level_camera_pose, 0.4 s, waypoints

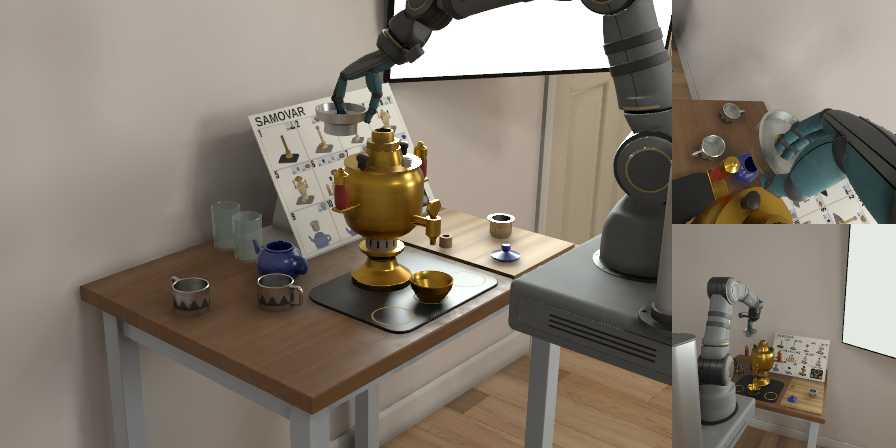R 32 397 1593, -6 100 1, -97 -6 21, 22, tips 13 21 104, 20 55 106, 6 56 105. Base. Camera 730, 0 35 94, 100 1 0
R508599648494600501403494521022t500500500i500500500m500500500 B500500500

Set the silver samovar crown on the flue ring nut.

R524598665493600499400493493007t502516496i499492498m499493497
